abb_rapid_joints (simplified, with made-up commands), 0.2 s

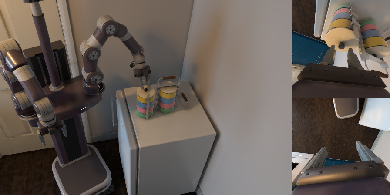R joints -11 -6 18 123 0 45 11, 321 -137 283, 0 0 -100, 0 100 0, 94. L joints 85 1 27 118 45 40 -122, 185 478 243, 46 0 -89, 0 100 0, 42. Torso joints 793. Base. Camera 1173 -200 1303, -59 41 -70, 54 84 4
T_ROB_R: MoveAbsJ [-11.1,-6.5,18.4,122.6,0.0,45.5,11.1], v10, fine, tool0;
T_ROB_R: g_MoveTo 94.0;
T_ROB_L: MoveAbsJ [85.5,1.4,26.8,118.2,44.9,40.4,-121.9], v10, fine, tool0;
T_ROB_L: g_MoveTo 42.0;
Set_torso [792.7];
Set_base [0.0,0.0,0.0];

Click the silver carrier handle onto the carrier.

T_ROB_R: MoveAbsJ [-11.1,-6.5,18.4,122.6,0.0,45.5,11.2], v10, fine, tool0;
T_ROB_L: MoveAbsJ [87.5,1.3,22.6,115.6,39.8,46.1,-116.9], v200, fine, tool0;
T_ROB_L: g_MoveTo 47.0;
Set_base [-0.1,0.1,0.0];
